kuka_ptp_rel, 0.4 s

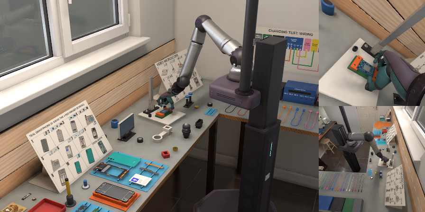R joints 16 70 22 107 13 -33 -35, 537 57 53, 2 1 -100, 99 12 2, 30, tips 16 16 107, 16 78 108, 6 44 70, -10 40 61, -22 41 55. Torso joints 810. Base. Camera -904 1639 1053, 62 -66 -42, -73 -68 -1

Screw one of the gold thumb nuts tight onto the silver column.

PTP_REL {A1 6.70, A2 -4.87, A3 0.25, A4 4.50, A5 -4.96, A6 2.52, A7 0.62}
GRIP(30.1)
SET_middle({middle_x 0.0, middle_y -0.2, middle_z 1.7})
SET_ring({ring_x 0.6, ring_y -0.8, ring_z 3.5})
SET_little({little_x -0.1, little_y -0.9, little_z 2.7})
